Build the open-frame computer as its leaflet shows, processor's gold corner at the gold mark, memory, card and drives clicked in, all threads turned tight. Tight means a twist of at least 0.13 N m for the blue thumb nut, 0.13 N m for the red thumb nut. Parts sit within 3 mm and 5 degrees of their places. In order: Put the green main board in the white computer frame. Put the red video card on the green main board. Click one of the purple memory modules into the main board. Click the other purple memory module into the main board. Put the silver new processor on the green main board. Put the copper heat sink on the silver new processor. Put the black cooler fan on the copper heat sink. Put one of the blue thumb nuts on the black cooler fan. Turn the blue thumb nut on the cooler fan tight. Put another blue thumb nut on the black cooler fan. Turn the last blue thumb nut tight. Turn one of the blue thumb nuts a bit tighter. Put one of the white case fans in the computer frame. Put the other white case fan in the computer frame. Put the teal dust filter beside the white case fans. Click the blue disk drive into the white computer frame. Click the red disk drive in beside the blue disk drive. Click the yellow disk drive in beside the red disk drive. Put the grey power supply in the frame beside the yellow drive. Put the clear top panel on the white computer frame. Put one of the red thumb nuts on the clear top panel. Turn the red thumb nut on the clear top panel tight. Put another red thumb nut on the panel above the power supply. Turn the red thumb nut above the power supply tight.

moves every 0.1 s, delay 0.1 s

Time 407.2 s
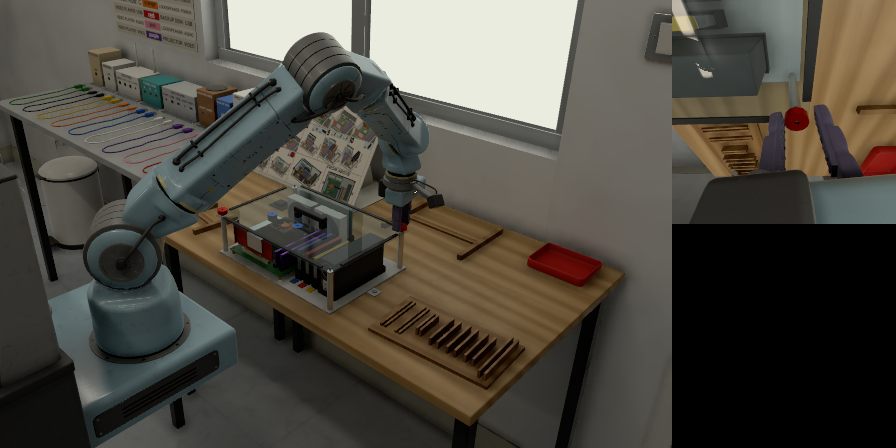C527 R534656549499600500554501584028e496560494

hold
hold
R502500503500523499490
R501500505500546499500
R499500507501555499500
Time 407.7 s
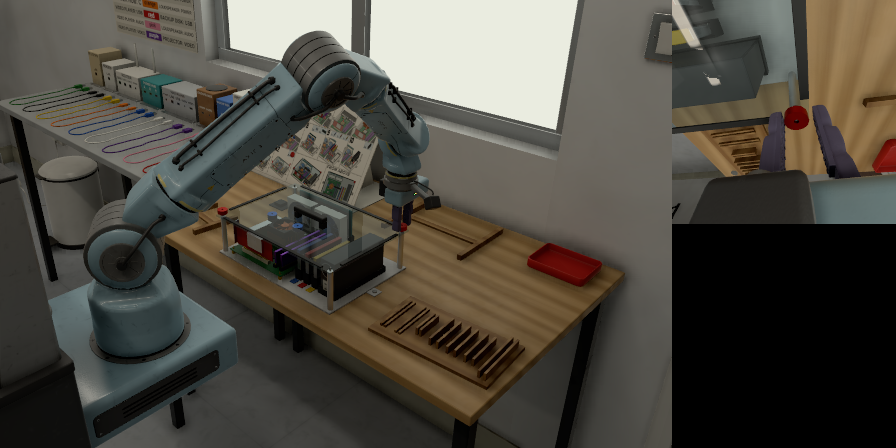C527 R534656550500600500578500563023e494559496

R499500508501556499500
R500500508500557499500e491496516
R501500508500556499495
R502500506501546500500
R502500504501532500500
